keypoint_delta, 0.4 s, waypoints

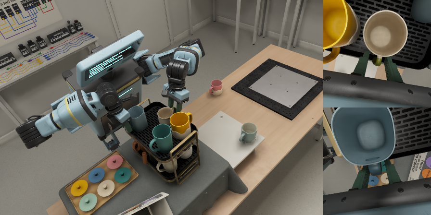R -281 762 685, 7 100 6, 67 0 -75, 34. L -69 767 753, -20 97 -17, -67 -1 74, 36. Base. Camera 1237, -11 69 71, 99 16 0

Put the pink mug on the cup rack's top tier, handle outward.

R498497498 L502497502 B500500500
